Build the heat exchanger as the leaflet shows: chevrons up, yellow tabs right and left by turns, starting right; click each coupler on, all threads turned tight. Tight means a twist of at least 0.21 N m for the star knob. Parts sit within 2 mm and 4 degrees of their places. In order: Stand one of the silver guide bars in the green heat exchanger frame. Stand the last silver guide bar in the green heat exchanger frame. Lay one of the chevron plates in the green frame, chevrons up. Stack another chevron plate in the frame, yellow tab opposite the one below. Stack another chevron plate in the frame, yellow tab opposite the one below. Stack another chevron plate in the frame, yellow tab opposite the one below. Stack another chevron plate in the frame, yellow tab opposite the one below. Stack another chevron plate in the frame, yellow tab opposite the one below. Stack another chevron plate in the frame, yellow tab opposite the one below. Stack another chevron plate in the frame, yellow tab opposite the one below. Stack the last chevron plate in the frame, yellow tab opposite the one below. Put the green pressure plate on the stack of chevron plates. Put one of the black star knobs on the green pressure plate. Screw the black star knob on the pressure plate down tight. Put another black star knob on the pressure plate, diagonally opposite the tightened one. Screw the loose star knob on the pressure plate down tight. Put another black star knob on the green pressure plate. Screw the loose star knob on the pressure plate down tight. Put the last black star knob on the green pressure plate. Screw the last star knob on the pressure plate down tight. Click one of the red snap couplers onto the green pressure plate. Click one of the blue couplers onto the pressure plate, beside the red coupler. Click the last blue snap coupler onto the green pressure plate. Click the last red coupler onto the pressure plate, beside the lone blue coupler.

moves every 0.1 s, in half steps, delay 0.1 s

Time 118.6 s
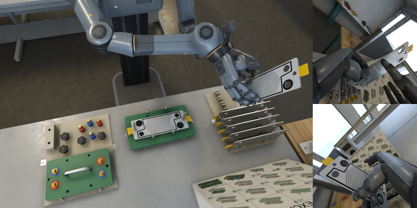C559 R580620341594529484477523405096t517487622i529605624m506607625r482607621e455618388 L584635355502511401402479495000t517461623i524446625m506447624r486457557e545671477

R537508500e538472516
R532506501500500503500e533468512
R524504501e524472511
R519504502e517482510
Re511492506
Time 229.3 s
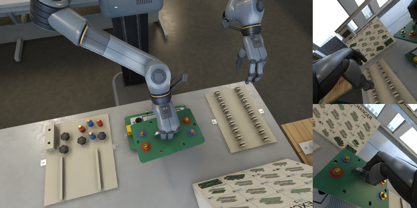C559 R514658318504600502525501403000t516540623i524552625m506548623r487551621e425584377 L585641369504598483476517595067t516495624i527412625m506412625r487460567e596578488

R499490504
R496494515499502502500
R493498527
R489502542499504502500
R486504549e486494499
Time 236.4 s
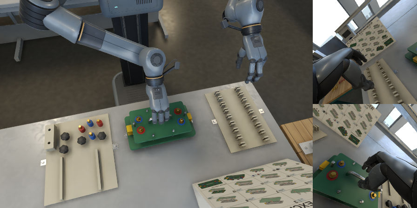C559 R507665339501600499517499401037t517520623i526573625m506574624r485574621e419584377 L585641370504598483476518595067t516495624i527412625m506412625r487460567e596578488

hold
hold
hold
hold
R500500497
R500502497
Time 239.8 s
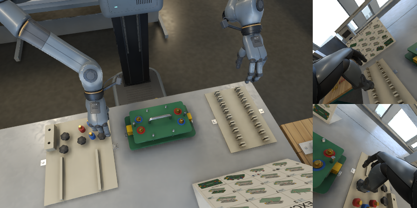C559 R452675328500600500508500400033t517513624i527580625m506544574r487540566e379584391 L585641370504598483476518595067t516495624i527412625m506412625r487460567e596578488

R475534496t500502500i500496500m500500501r500500501
R487518498t501512498i499487497m500500498r500500498
Rt499500500i500500499m500499500r500500499
R500502500t499498501i500505501m500500501
Rm500500501r500500501
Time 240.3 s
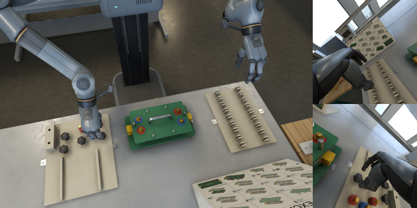C559 R445683327500600500508500400018t517522623i525568623m506544574r487540566e377587392 L585641370504598483476518595067t516495624i527412625m506412625r487460567e596578488

R500500500t500499500
Ri500501500
hold
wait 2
R498518499499510502500
R496538499499518502500
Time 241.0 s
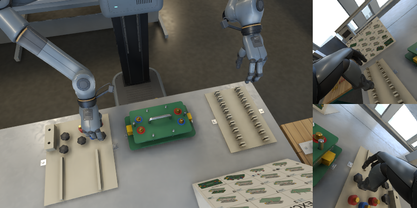C559 R445684326500600500507500400026t517517623i526576625m506544575r487540566e377588392 L585641370504598483476518595067t516495624i527412625m506412625r487460567e596578488

R497546500500514500500
R498540499
R500524500
hold
hold
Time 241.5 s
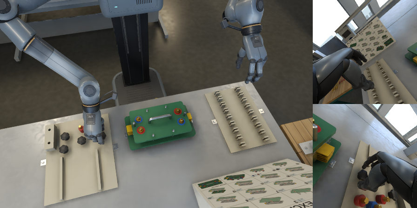C559 R445693326500600500499500400026t517517623i526576625m506544575r487540567e380594389 L585641370504598483476518595067t516495624i527412625m506412625r487460567e596578488

Rt500503500i500497500
Rt500505500i499495500
Ri499495500
Rt500504500i499494500
Rt500504500i499494500
Rt500504500i499494500
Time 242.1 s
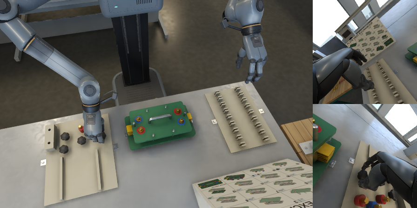C559 R445693326500600500499500400018t517522623i526570625m506544575r487540567e380594389 L585641370504598483476518595067t516495624i527412625m506412625r487460567e596578488

Rt500501500
Rt501505499i500494498m500500499
Rt501511497i499489496m500500497r500500497
Rt502516496i499485495
Rm500500497r500500497
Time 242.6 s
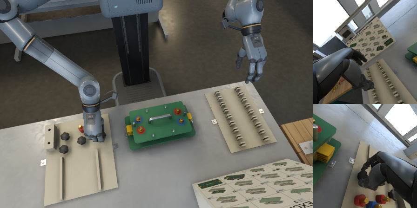C559 R445693326500600500499500400014t516524623i525565625m506544574r487540566e380594389 L585641370504598483476518595067t516495624i527412625m506412625r487460567e596578488

Rt503516496i499485495m500500497r500500497
Rm500500497r500500497
Rm500500497r500500497
hold
R500496500m500500497r500501497
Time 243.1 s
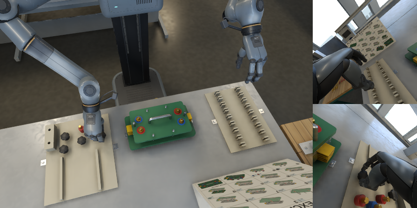C559 R445693326500600500499500400013t515525623i525565625m506544569r487541561e380594389 L585641370504598483476518595067t516495624i527412625m506412625r487460567e596578488

R500480500e499480502
R500460500m500500497r500501498
R503438500
R507422500m500501498r500501499
R516408499
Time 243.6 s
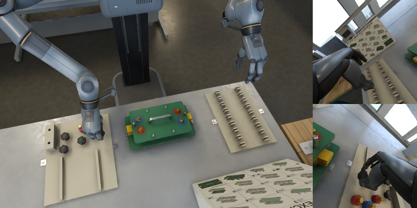C559 R445685326500600499499499400013t515525623i525565625m506544565r487542557e378589390 L585641370504598483476518595067t516495624i527412625m506412625r487460567e596578488

R528406499e504452508
R553422499502490501500
R576442499502478501500
R593464499500470500500
R601482498500466500500
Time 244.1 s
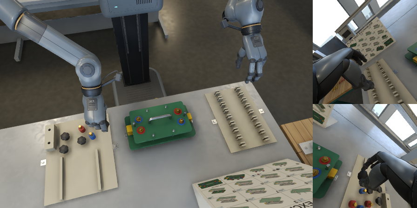C559 R456664326500600500507500400013t515525623i525565625m506545564r486543557e380579391 L585641370504598483476518595067t516495624i527412625m506412625r487460567e596578488

R603490499500464500500e558496469
R603492499500464500500e564494471
R603492499500464500500e565498473
R604496500500464497500e566504475
R603496499500464497500t505515497
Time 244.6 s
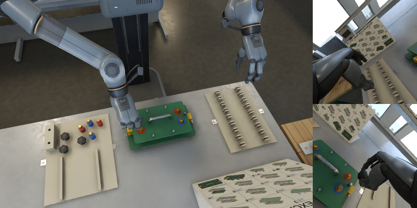C559 R483661326499600500539501408013t515525623i525565625m506545564r486543557e397578383 L585641370504598483476518595067t516495624i527412625m506412625r487460567e596578488

R603500499498464499500
R603504499498466499500
R599510501500468500500e581514488
R582524501500478500500e573520492
R560538500498490499500e559530494
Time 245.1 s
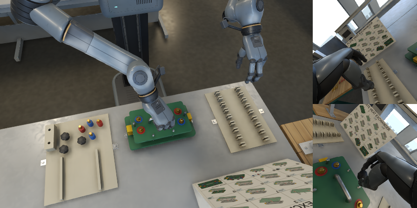C559 R511662326499600500566501425014t517525623i525565625m506545564r486543557e417581378 L585641370504598483476518595067t516495624i527412625m506412625r487460567e596578488

R534536501
R516522499500500497500
R504510498
hold
R500500500t502516496
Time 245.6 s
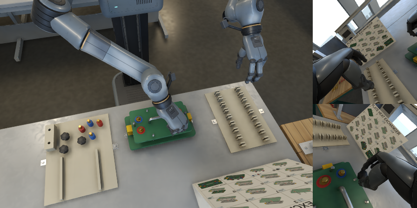C559 R520668325500600500570500428014t517525623i525565625m506545564r486543557e426586377 L585641370504598483476518595067t516495624i527412625m506412625r487460567e596578488

hold
hold
hold
hold
R499500502
R498504506
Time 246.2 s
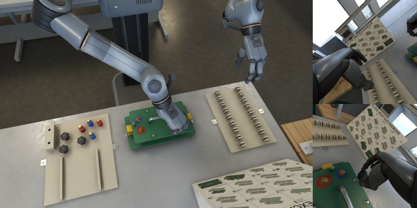C559 R520669325500600500570500428014t516525623i525565625m506545564r486543557e426586377 L585641370504598483476518595067t516495624i527412625m506412625r487460567e596578488

R498508509
R500508510
R500508507
R500510503
R500512500
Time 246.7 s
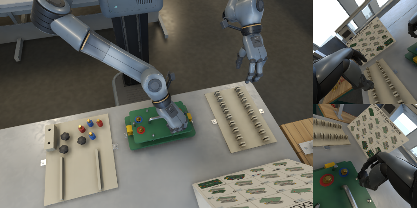C559 R520670327500600500570500428014t516525623i525565625m506545564r486543557e425587376 L585641370504598483476518595067t516495624i527412625m506412625r487460567e596578488

R500512500
R500510500
R500510500
R499512502
R499512502
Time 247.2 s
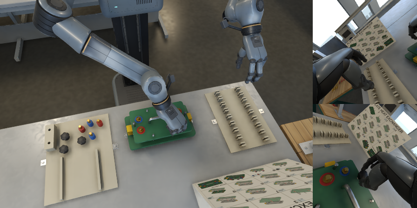C559 R520673327500600500570500428014t516525623i525565625m506545564r486543557e426590376 L585641370504598483476518595067t516495624i527412625m506412625r487460567e596578488

R500508500
R500504500
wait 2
Rt503509498i499491497
Rt501502500i500498500
Rt500499500i500501500
Rt500499500i500501500
Rt500498500i500502500
